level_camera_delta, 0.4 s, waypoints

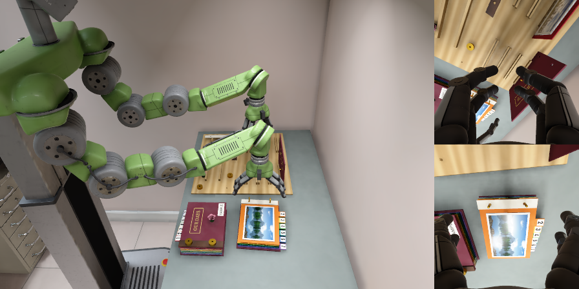R 98 799 818, 0 100 0, 99 0 -14, 126, tips 18 -88 138, 18 88 138, -18 88 138, -18 -88 138. L 117 704 1046, 3 100 0, 91 -2 42, 27, tips 19 22 146, 18 -21 147, -18 -21 147, -18 22 147. Base. Camera 904, -4 57 82, 100 7 0

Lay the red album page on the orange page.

R502500504501500499500t500499499i500500500m500500499r500500500 L523499625501557498501t500500501i500500500m500500500r500500500 B500500500
